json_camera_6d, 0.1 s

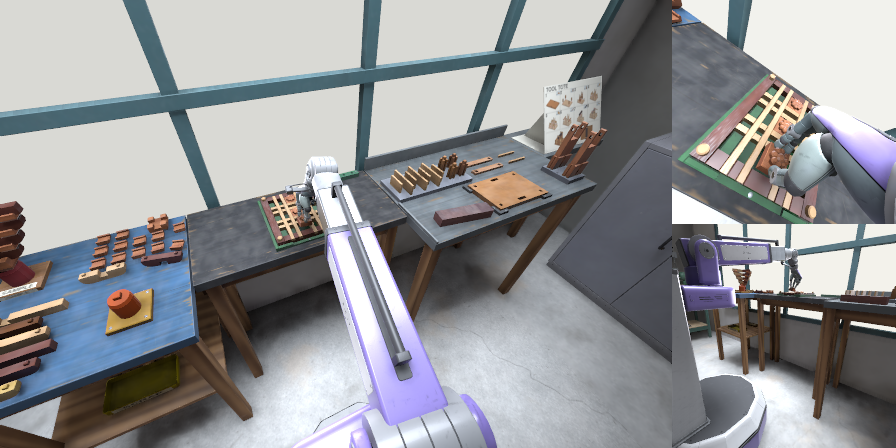R -106 -30 910, -6 83 55, -40 -53 75, 25, tips 15 24 122, 24 62 123, 6 65 123, -8 28 65, -16 31 56. Base. Camera 1487, 0 -73 -68
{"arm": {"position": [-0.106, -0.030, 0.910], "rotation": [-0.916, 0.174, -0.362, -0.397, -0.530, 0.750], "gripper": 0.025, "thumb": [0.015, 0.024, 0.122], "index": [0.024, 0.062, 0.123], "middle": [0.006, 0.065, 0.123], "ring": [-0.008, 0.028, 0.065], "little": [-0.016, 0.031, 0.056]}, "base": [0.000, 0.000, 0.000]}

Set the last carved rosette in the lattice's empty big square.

{"arm": {"position": [-0.108, -0.024, 0.912], "rotation": [-0.921, 0.154, -0.357, -0.382, -0.530, 0.757], "gripper": 0.010, "thumb": [0.016, 0.038, 0.118], "index": [0.023, 0.056, 0.122], "middle": [0.006, 0.059, 0.121], "ring": [-0.008, 0.028, 0.065], "little": [-0.016, 0.031, 0.058]}, "base": [0.000, 0.000, 0.000]}
